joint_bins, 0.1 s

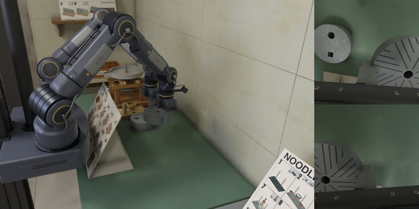R joints -29 56 -18 85 -7 48 18, 520 -61 164, -1 -2 -100, 8 -100 2, 0. L joints -2 51 17 91 -43 54 50, 504 96 164, -1 2 -100, 9 -100 -2, 0. Torso joints 584. Base. Camera 106 -1049 726, 32 86 -41, 94 -35 1

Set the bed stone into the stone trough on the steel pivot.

128 128 128 128 128 128 128 0 128 128 128 128 128 128 128 1 128 128 131 128
